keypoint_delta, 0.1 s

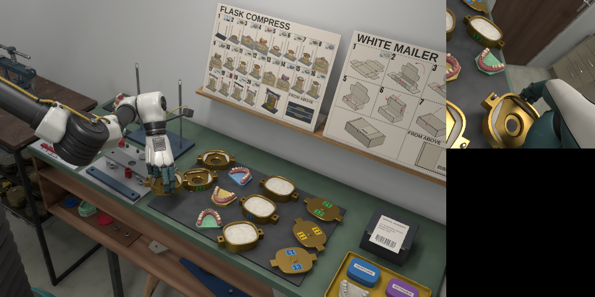R -127 851 988, 1 100 0, 27 -1 -96, 78, tips 15 1 125, 24 95 126, 6 93 125, -10 42 56, -22 41 51. Base. Camera 934, 3 59 80, 100 -5 0

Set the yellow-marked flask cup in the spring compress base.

R485488529481500475517499523t503548492i498475500m500476496r500500500l500500500 B500500500
